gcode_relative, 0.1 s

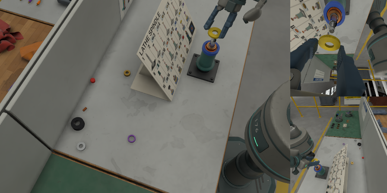R 296 -372 303, 26 48 -84, -77 63 11, 56. Base. Camera 591 341 1116, 0 -46 -89, -100 -2 1

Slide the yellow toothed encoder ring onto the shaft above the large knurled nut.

G91 G1 X-3.9 Y-3.5 Z-6.3 A0.0 B0.0 C0.0 S48.7
